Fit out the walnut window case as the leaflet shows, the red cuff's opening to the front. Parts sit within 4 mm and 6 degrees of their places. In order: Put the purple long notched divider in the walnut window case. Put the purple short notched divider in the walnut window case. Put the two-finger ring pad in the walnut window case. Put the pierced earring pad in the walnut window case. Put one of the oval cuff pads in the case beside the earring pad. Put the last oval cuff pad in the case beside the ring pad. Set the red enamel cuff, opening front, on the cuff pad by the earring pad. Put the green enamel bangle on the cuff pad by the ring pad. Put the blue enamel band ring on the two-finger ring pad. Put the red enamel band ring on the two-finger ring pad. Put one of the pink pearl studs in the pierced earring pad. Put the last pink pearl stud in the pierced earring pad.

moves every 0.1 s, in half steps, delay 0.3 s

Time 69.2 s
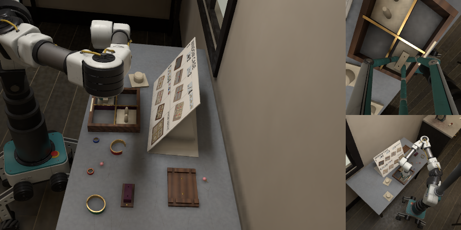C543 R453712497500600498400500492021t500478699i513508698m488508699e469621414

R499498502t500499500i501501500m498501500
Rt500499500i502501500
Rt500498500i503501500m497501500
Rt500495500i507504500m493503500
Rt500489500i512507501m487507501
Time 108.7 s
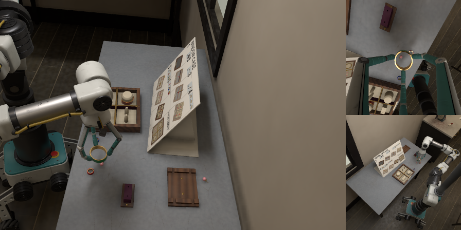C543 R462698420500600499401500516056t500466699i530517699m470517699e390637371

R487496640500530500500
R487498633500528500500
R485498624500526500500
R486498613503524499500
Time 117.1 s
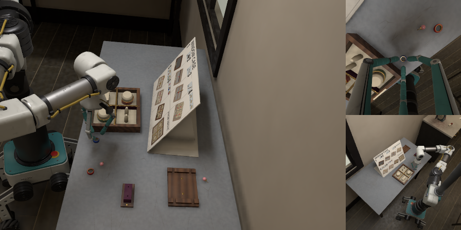C543 R455710442500600500406500467031t500477699i519510699m482511699e402635371

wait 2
R496502502
R496510502
R495520504
R498530503
R496534502
R496532502
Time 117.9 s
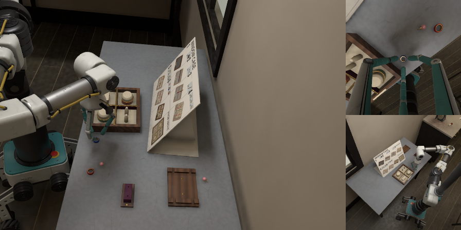C543 R454711442500600500406500467032t500477699i520511699m481511699e402635371

R497522501e494504498
Re493508500
hold
hold
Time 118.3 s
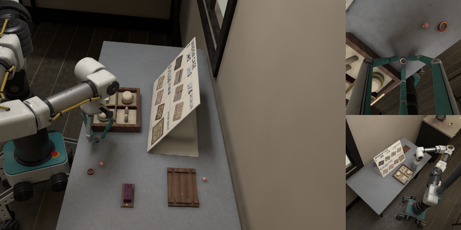C543 R454717443500600500406500467032t500477699i520511699m481511699e402635372

hold
hold
Rt500502500i498499500m502499500
Rt500505500i496498500m504498500
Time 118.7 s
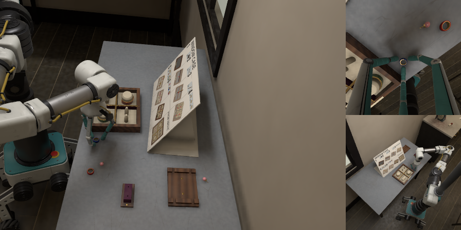C543 R454718443500600500406500467032t500477699i520511699m481511699e402635372

hold
Rt500505500i496498500m504498500
Rt500505500i496498500m504498500
Rt500505500i496498500m504498500
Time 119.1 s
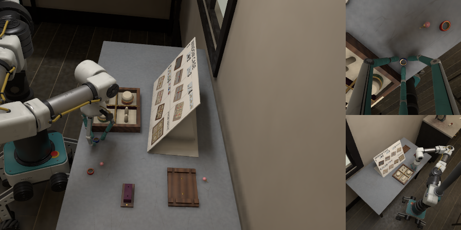C543 R454718443500600500406500467026t500481699i517509699m483510699e402635372

Rt500502499i497498499m503498499
Rt500505498i492495497m508495497
Rt500506497i491495496m509494496
R498488503t500506498m508495497
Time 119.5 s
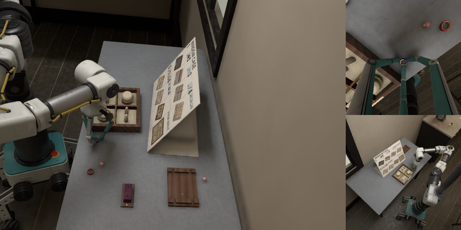C543 R454718443500600500406500467020t500484700i515509700m486509700e402635372

R498472503i493496497
R500448507
R506426513
R519414529500502500500
